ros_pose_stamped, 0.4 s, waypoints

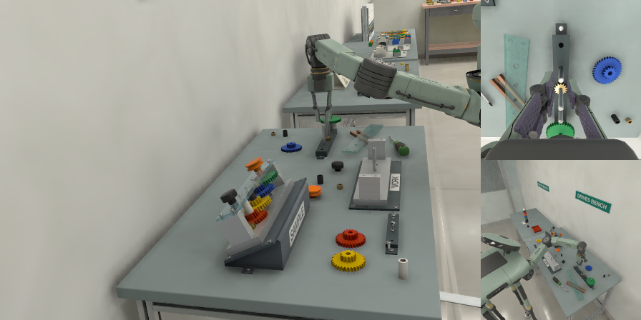R 666 -288 125, 0 0 -100, 96 -27 0, 21. Base. Camera 855 1407 568, 6 -95 -32, -99 -3 -11
pose: {position: {x: 0.6661, y: -0.2883, z: 0.1249}, orientation: {x: -0.798, y: -0.603, z: -0.002, w: 0.000}}
gripper: {position: 0.0210}
base: {forward: 0.0000, left: 0.0000, turn_left: 0.000}

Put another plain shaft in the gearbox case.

pose: {position: {x: 0.6665, y: -0.2880, z: 0.0816}, orientation: {x: -0.798, y: -0.602, z: -0.001, w: 0.001}}
base: {forward: -0.0001, left: 0.0000, turn_left: 0.000}
